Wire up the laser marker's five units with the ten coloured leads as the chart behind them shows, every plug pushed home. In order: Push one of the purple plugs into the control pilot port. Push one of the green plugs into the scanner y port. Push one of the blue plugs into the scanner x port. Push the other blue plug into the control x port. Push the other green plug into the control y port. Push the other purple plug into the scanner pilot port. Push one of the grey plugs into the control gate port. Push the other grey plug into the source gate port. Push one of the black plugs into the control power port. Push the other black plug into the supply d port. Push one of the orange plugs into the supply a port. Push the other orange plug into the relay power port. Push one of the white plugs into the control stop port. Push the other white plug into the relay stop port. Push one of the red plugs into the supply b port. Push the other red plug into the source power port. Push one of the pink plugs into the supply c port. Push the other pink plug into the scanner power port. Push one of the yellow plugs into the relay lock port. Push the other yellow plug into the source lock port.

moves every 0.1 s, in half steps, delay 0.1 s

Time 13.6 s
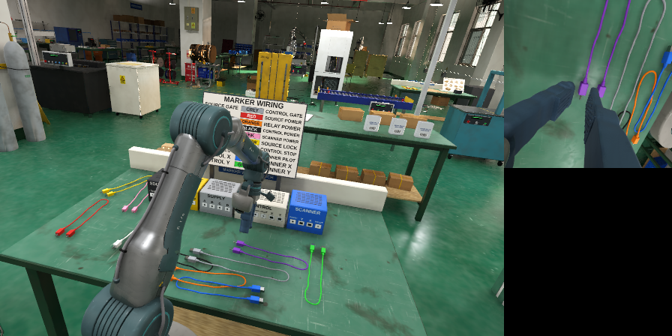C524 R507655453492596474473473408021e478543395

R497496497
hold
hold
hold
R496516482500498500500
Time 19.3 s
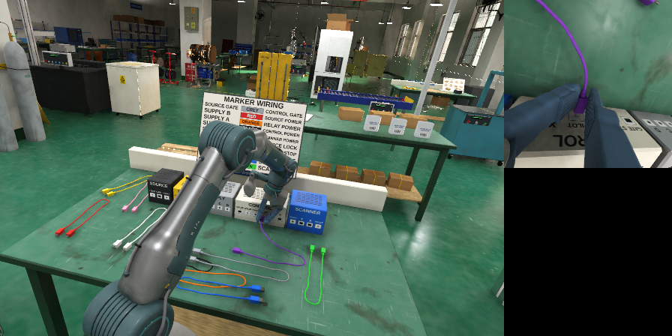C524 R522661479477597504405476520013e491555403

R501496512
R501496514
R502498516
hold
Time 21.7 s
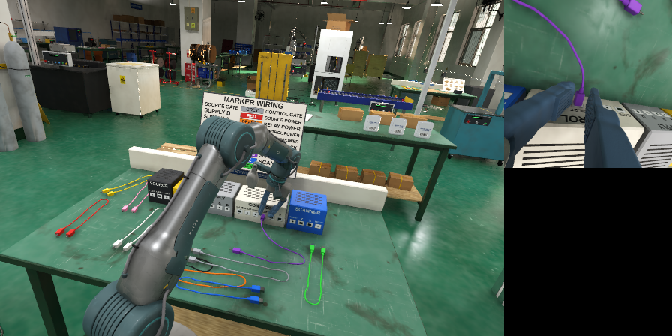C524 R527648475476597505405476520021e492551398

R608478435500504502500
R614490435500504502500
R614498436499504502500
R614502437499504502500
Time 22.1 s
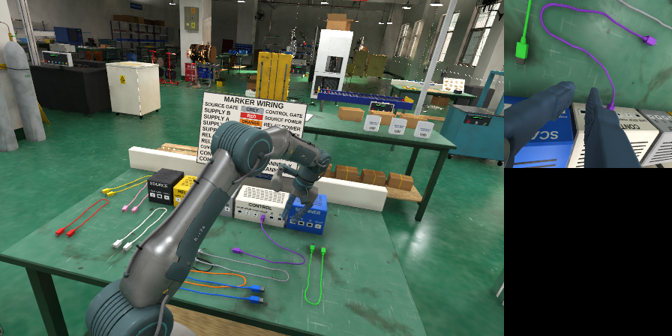C524 R550646461474596506406473522021e503554392

R610514439500504500500
R598526443500504500500
R569536459
R537540477
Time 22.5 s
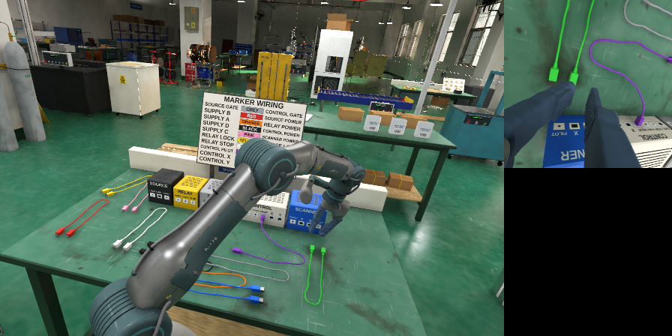C524 R571651450473596507407472525021e515562389

R512526490
R501508496
hold
hold
R479516500
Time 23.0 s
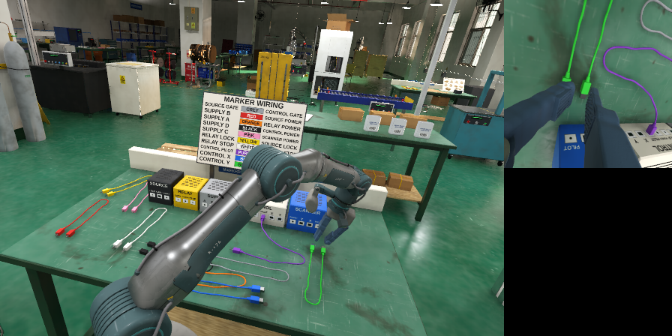C524 R573655449473596507407472525021e517564389

R463534501
R465542500
R480538497
R493534496
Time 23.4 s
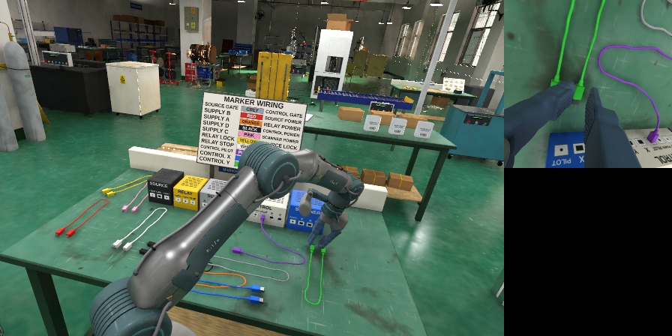C524 R567662449474596507407473525021e515562390

R497526497
R499516498
R499510498
R501506498
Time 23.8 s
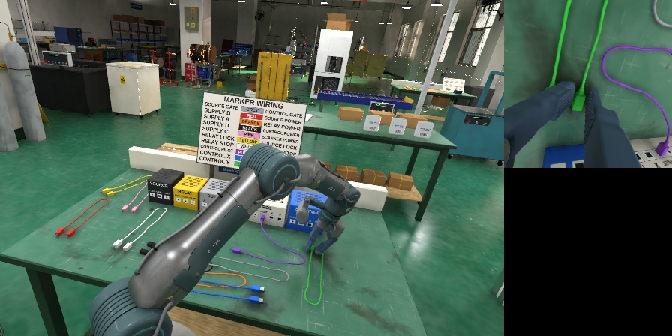C524 R567668449473596507407473525020e516564391

R501506498
hold
hold
R501502498501502502481
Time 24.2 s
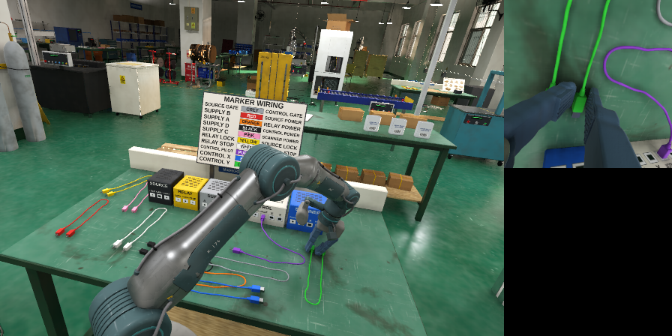C524 R567668449474596507407473525019e516564391

hold
R501502498500500500500
hold
hold
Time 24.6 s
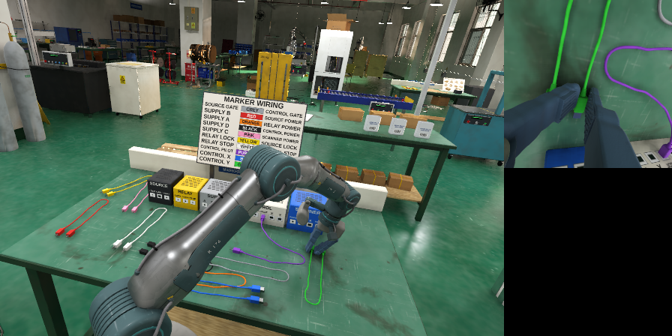C524 R567668449474596507407473525013e516564391

hold
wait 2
R498480499
R496456499500500500500
R480428510501496504500
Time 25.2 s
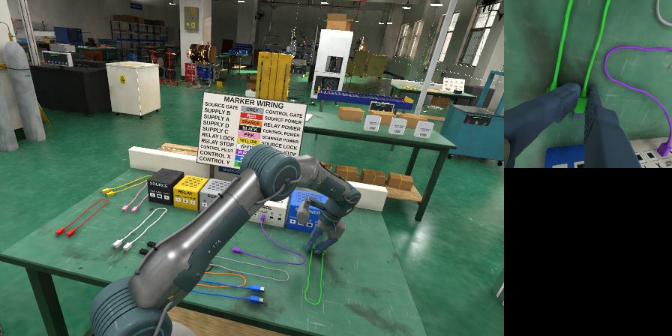C524 R567665449474596507407473525013e515563390

R464418526502492506500
R449450546502492508500
R446492559502492508500
R466524550
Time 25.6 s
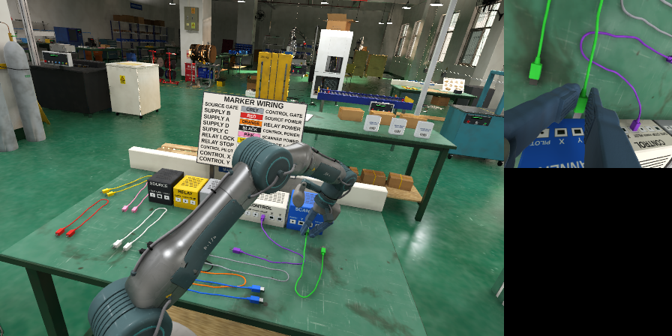C524 R558655458469595507407468520013e511561394

R490528535
R502520524
R503510522
R501502514
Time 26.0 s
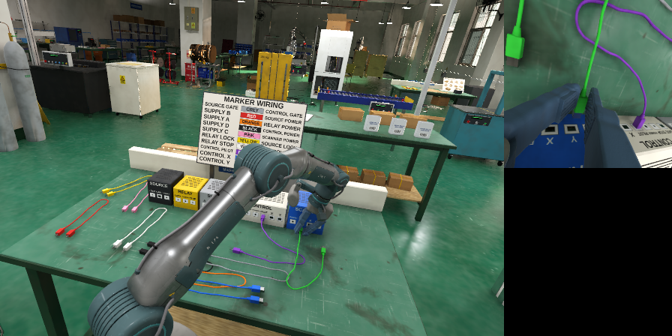C524 R558660465468594507407467519013e513567398

hold
hold
hold
R498496500
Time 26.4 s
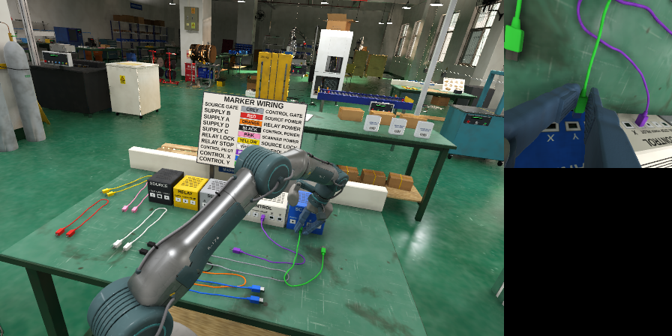C524 R558660465468595507407467519013e513568399

R499496504
R500496508
R502496510500500498500
R502496510
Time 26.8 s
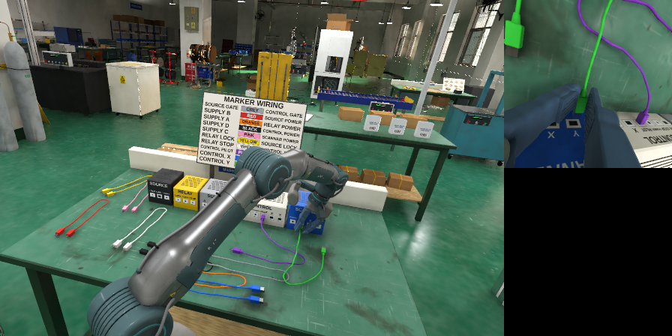C524 R558660467468595506407468519013e513569400

R500496508
R500498508
R500498508
R500498508
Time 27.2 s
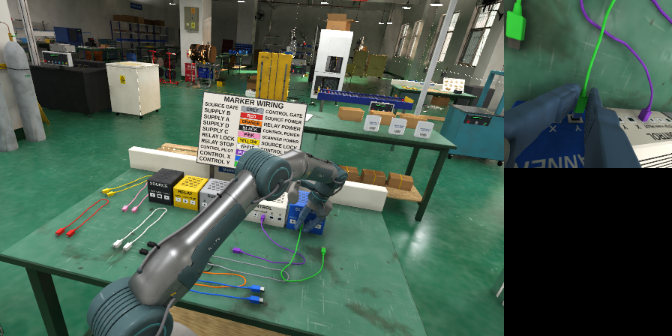C524 R559660469469595506407468519013e514571401

R500496508
R500496508
R500496510
R501496512
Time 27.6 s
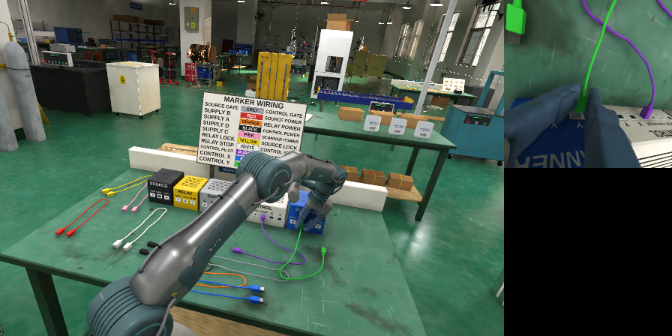C524 R559660471468595506407468519013e514573402

R501496512
R501496514
R502496516
hold
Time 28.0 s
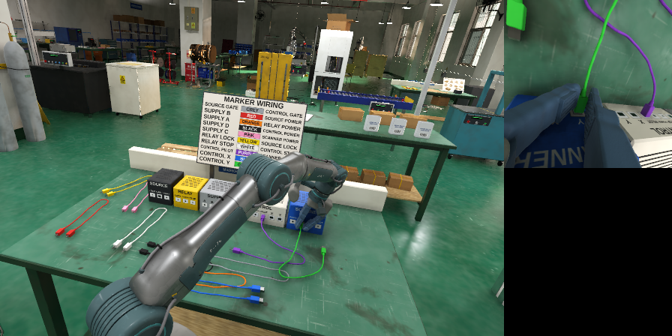C524 R559660473468595506407468519013e515575404

R499496504
R498496500
R497496495
R496496493
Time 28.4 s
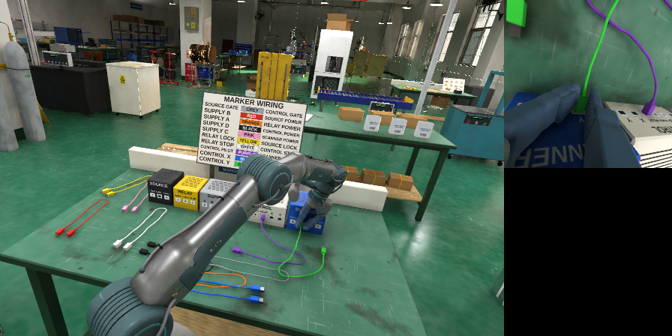C524 R559660473469595506407468519013e514574403

hold
hold
R498496499
R499496502500500500510
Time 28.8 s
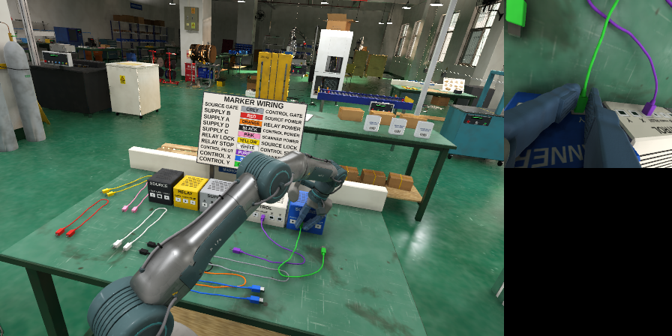C524 R559660473469595507407468519013e514574403

R499496502500500500504
hold
R497496497
R497492495
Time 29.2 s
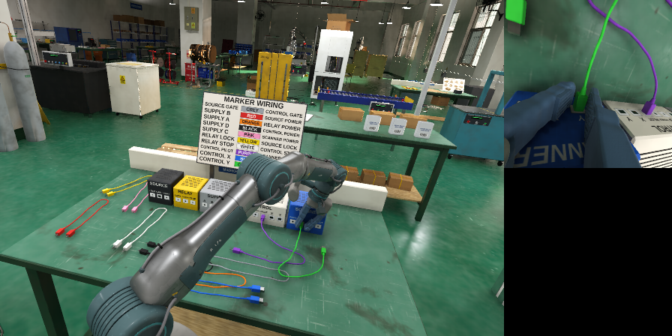C524 R559660473469595506407468519017e514574403

R496480493
R496468491500502500504
R490450478500506500500
R482440459500514500500
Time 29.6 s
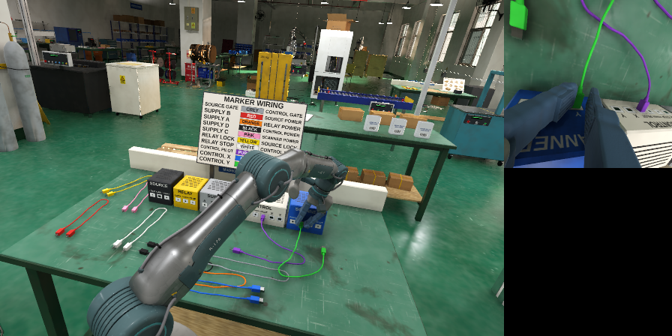C524 R559654471469595507408468521021e513570401

R463444429499530498500
R445460406499546498500
R437478393499558498500
R435492394497566499500
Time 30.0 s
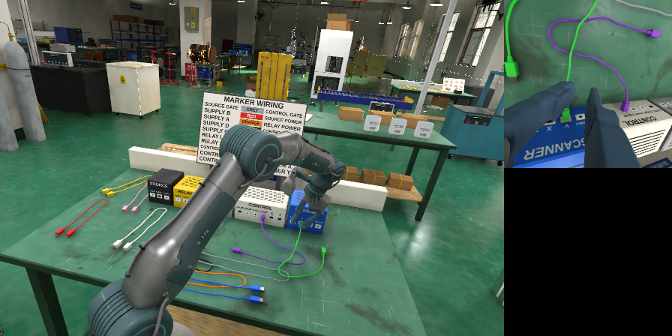C524 R549646454474595516418469548021e500547384

R436500396497570499500
R436498397497572500500
R437498395497572500500
R436498396497570500500
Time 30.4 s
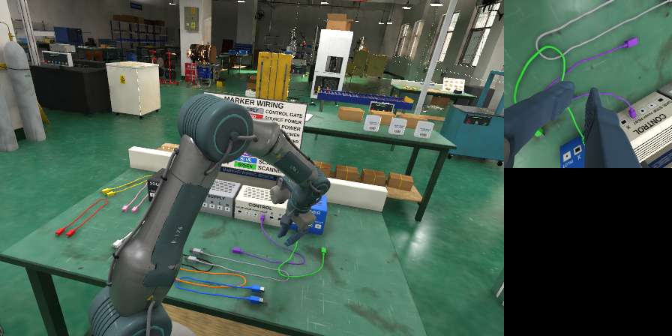C524 R536646432486595526453470583021e483531365

R437498395496568500500
R437500394496566501500
R436508393496560501500
R438518397496550500500
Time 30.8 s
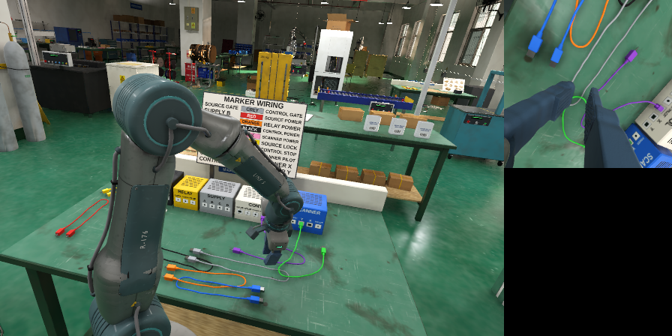C524 R523647410499596529497471596021e463525348

R453530422496532500500
R471536450498516500500
R489526477498506502500
hold
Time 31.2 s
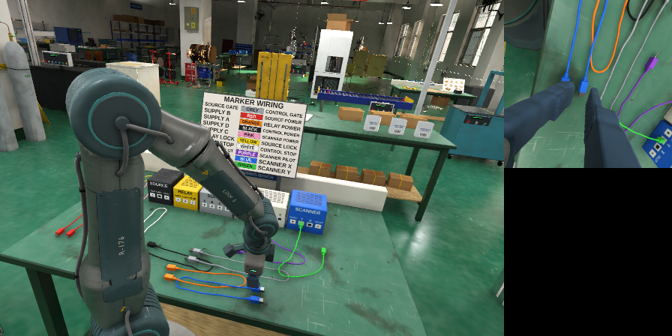C524 R516653399504596528513472595021e457524343

R498498498498500500500
hold
hold
R499520518500494500500
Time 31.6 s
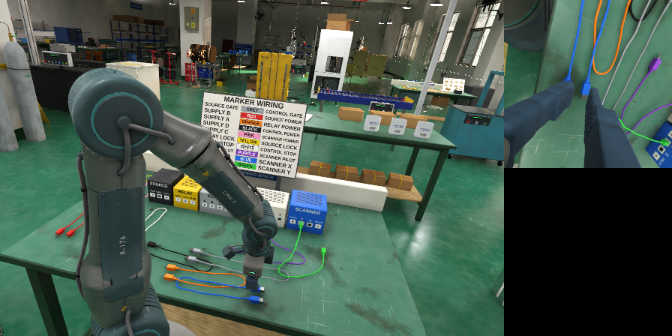C524 R516653399504596527514473595021e457524343

R500540536500490500500
R501550534500490500500
R500546518500492500500
R498536504
